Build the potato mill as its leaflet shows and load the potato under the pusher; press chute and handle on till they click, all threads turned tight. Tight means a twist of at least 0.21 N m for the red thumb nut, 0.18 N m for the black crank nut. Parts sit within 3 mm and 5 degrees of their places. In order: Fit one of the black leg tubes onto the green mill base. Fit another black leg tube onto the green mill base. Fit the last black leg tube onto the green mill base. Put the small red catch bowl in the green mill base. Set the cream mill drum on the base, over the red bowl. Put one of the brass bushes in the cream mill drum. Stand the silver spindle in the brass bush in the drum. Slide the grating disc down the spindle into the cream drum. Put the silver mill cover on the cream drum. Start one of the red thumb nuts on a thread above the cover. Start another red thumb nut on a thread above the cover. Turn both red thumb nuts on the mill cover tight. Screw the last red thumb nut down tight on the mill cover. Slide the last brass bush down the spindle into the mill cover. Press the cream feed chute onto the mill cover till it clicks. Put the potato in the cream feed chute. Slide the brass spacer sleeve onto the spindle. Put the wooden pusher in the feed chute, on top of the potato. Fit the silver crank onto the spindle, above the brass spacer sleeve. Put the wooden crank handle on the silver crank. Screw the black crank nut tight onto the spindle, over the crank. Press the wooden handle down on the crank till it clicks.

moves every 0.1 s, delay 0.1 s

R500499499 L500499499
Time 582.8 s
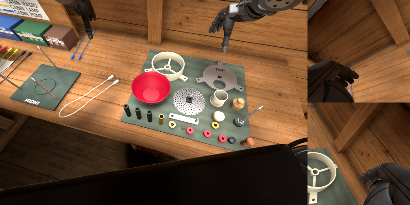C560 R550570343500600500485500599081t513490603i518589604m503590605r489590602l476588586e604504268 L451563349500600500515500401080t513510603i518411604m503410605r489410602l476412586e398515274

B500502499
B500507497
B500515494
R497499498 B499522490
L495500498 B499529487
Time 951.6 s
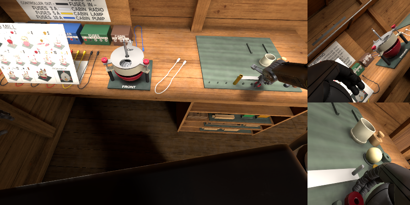C560 R646652362500600500581500558030t513518605i520560606m505561605r491534555l482533550e609566288 L379606285516591539467542416032t513483605i520438605m505439605r492466556l482467550e383554182

Rt500504500i500494500m500495500
Rt500501500i500498500m500495500
Rt500499500m500495500
Rt500502499i500497499m500499499
Rt501508499i500495499m500499499r500500499l500500499
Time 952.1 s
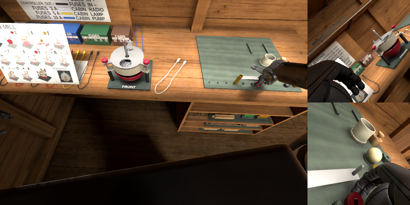C560 R646652362500600500581500558025t513518605i520556606m505555606r491534555l482533550e610566288 L379606285516591539467542416032t513483605i520438605m505439605r492466556l482467550e383554182

R500498499t501510498r500500497l500500498
R500491499m500498499l501500498
R500483499i499495499l501500498
R500479499t500507499m500497499r500500498l501500498e507487495
R499480499499500500500r500500498l500500498e505487496
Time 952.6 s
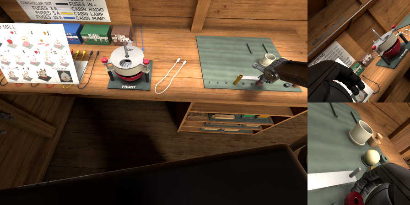C560 R645648362500600500581500558023t513520604i520556606m505556605r491534552l482533548e611563287 L379606285516591539467542416032t513483605i520438605m505439605r492466556l482467550e383554182

R500486499i499494498r500500498l500500498
Rt501508498r500500498l500500498
Rr500501498
Rt501509498i499495499l500501499
Rr500501499l500501499
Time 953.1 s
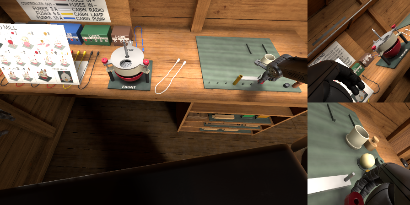C560 R646646362500600499581500558023t512520604i520556605m505556605r491534550l482533545e612562286 L379606285516591539467542416032t513483605i520438605m505439605r492466556l482467550e383554182

Rr500501499
R498494499l500501499
R496485499r500501499
R487474499500496500500
R475464499500492500500
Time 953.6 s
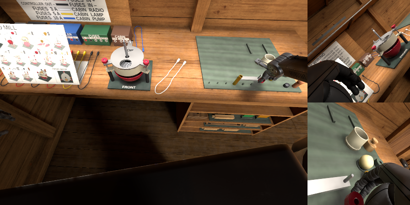C560 R645643362500600499581500558023t512520604i520556606m505556605r492536548l482535544e613561285 L379606285516591539467542416032t513483605i520438605m505439605r492466556l482467550e383554182

R460460499500486500500i499494498m500497499
R448463499500482501500t502510498r500500499l500500499
R441469499500478501500
R439475499500477501500
R440480500500476501500
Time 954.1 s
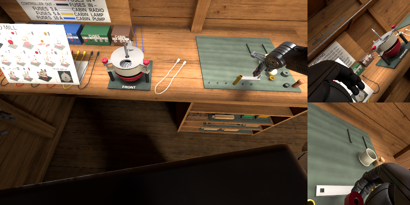C560 R626629362500600500566500575023t513520604i520556605m505556605r492536547l481535543e619554277 L379606285516591539467542416032t513483605i520438605m505439605r492466556l482467550e383554182

R442485499500476501500e502493497 Le499500500
R445488499499475501500
R446490499499475500500
R447491499499476500500
R448492499500476501500
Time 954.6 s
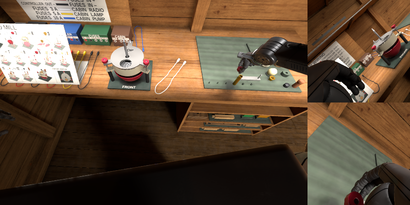C560 R603623363501600499536501593023t513520604i520556605m505556605r492536547l481535543e620552275 L379606285516591539467542416032t513483605i520438605m505439605r492466556l482467550e383554182

R449494499500476501500
R449495499500476501500
R449495499500476501500
R449495499500476501500
R448496499499476501500e489494517
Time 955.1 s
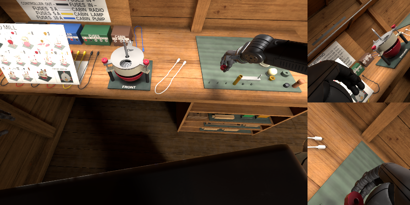C560 R579620363501600499499501600023t513520604i520556605m505556605r492536547l481535543e617551279 L379606285516591539467542416032t513483605i520438605m505439605r492466556l482467550e383554182

R448497499499476501500t500509498i499493499e487494521
R446497499500476500500e486493521
R444497499500476501500e482495525
R441498499500476501500
R438498499500476501500
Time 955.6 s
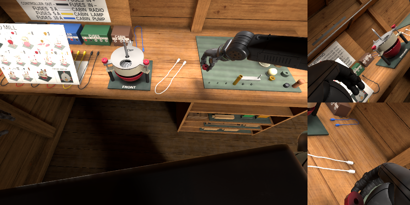C560 R559620363501600499468502595023t512520604i520556606m505556605r492536547l481535543e612549287 L379606285516591539467542416032t513483605i520438605m505439605r492466556l482467550e383554182

R435500499500477501500
R433501499500478500500e467497533
R435502499500482500500e466497531
R441502499500486501500e465499529
R452503499500492501500
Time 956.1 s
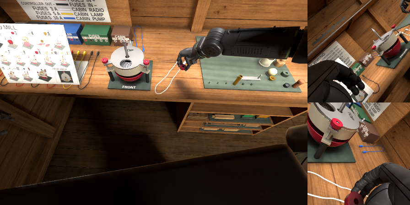C560 R532620363502600498441502581023t512520604i520556606m505556605r492536547l481535543e600548300 L379606285516591539467542416032t513483605i520438605m505439605r492466556l482467550e383554182

R465503499500496501500
R478503499
R489502499
hold
hold
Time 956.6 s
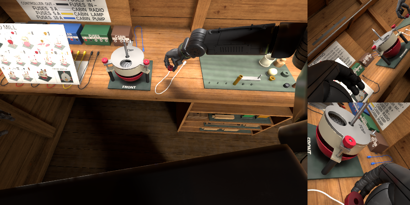C560 R519621363501600498437502577023t512520604i520556606m505556605r492536547l481535543e592549306 L379606285516591539467542416032t513483605i520438605m505439605r492466556l482467550e383554182

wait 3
R502499499
hold
R502499499
hold
hold
B503499500
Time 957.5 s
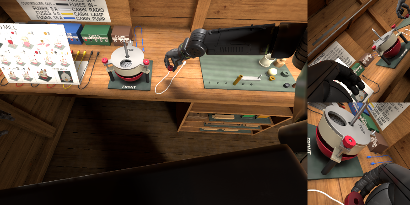C560 R519621363501600498437502577023t512520604i520556606m505556605r492536547l481535543e592549306 L379606285516591539467542416032t513483605i520438605m505439605r492466556l482467550e383554182

B511498500
B523495501
B534493501
B543491501
B549490501
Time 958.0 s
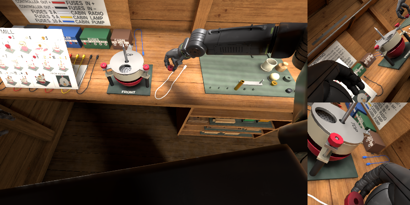C560 R520621364501600499437501577023t512520604i520556606m505556605r492536547l481535543e591549305 L379606285516590540467543416032t513483605i520438605m505439605r492466556l482467550e383554181

R501501501 B553489501
B552489501
B548489501
B542491501
B534493501
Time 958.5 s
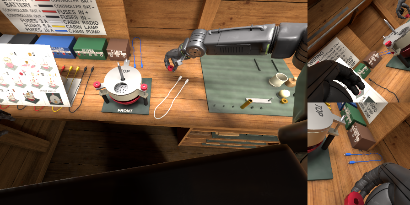C561 R520622362501600498437502577023t512520604i520556606m505556605r492536547l481535543e592549305 L379606284516591539467542416032t513483605i520438605m505439605r492466556l482467550e383554180

B523495501
B511498501
hold
hold
hold
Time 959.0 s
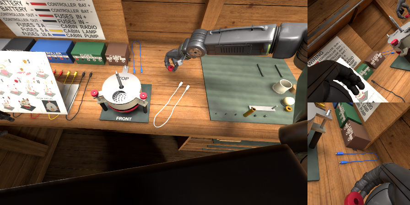C560 R520621363501600499437502577023t512520604i520556606m505556605r492536547l481535543e592549306 L379606284516590540467543416032t513483605i520438605m505439605r492466556l482467550e384554181

hold
hold
hold
Rt502509498
hold
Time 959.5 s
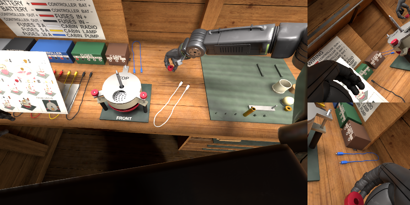C560 R520622363501600498437502577023t512520604i520556606m505556605r492536547l481535543e592549306 L379606285516591539467542416032t513483605i520438605m505439605r492466556l482467550e383554181

hold
hold
hold
R494496499500499500500
R485492499500498500500
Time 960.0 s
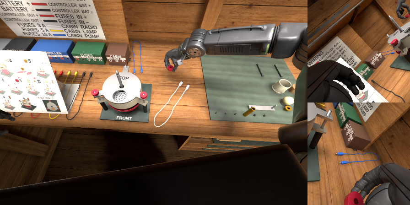C560 R519621363501600498436502577023t513520604i520556606m505556605r492536547l481535543e591549306 L379606285516591539467542416032t513483605i520438605m505439605r492466556l482467550e383554181

R470488499500495500500
R457486499500491500500
R447486499500487500500
R441487499500484500500e457495518
R439488499500482501500
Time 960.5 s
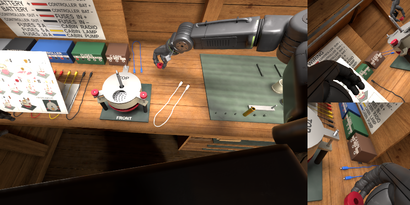C560 R504617363501600498428502570023t513520604i520556606m505556605r492536547l481535543e583548311 L379606285516591539467542416032t513483605i520438605m505439605r492466556l482467550e383554182

R439488499500481501500
R440488499500482501500
R441490498500484501500t500509498i499492497m500498500
R446493498500487501500
R454495498501490501500e457508505
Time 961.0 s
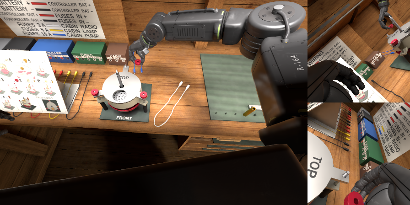C560 R476612363502600497412503548023t513520604i520555605m505556605r492536547l481535543e560550318 L379606285516591539467542416032t513483605i520438605m505439605r492466556l482467550e384554181

R465498499501494501500e466505502
R476500499
hold
R495500499
hold
